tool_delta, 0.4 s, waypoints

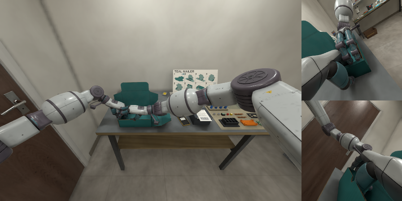R -174 500 503, -69 72 3, -72 -69 1, 48, tips 22 34 152, 30 100 155, 6 104 154. L -220 537 556, 9 100 1, -99 9 -14, 4, tips 20 -49 151, 26 -72 153, 6 -76 153. Base. Head 0 34. Camera 559, 0 56 83, 100 0 0

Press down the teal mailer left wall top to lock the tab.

R501491512504500501472t500503499i500486498m500487499 L499501499500500500496t502496499i503509497m500502498 B500500500 E499500
